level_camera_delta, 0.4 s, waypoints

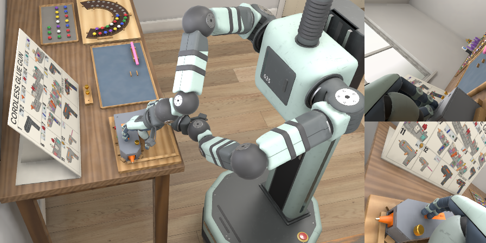R -94 1031 872, 0 100 -1, -87 1 49, 62, tips 13 3 104, 20 75 105, 5 80 105, -8 33 55. L -54 1036 1013, -59 68 44, 54 73 -41, 0, tips 12 -40 102, 19 -43 106, 3 -42 106, -11 -39 102. Base. Camera 1096, 3 73 68, 100 -4 0

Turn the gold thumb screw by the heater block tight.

R499501500500500500466t500518500i500482500m500481500r500500500 L500511499499500498501t501500500i499506498m500504499r500501500 B500500500
